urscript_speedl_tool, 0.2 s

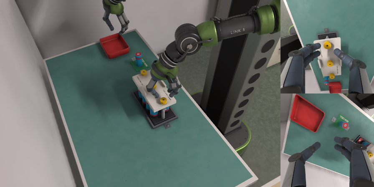R -144 653 932, 0 100 0, 87 0 -49, 35, tips 0 -26 145, 12 26 146, -12 26 146. L 45 686 576, 0 100 0, -98 0 -22, 34, tips 0 26 145, 12 -25 147, -12 -25 147. Base. Camera 1557, -4 76 64, 100 6 0

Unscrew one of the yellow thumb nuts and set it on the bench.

speedl(in_tool([-0.002, 0.000, 0.000, 0.00, 0.00, 0.00]), a=5) # right
rq_move(183) # right
set_thumb([0.000, 0.000, 0.000]) # right
set_index([0.000, 0.000, 0.000]) # right
set_middle([0.000, 0.000, 0.000]) # right
speedl(in_tool([0.000, 0.004, 0.081, 0.01, 0.00, 0.07]), a=5) # left
rq_move(186) # left
set_thumb([0.000, 0.000, 0.000]) # left
set_index([0.000, 0.000, 0.000]) # left
set_middle([0.000, 0.000, 0.000]) # left
set_base([0.000, 0.000, 0.00])
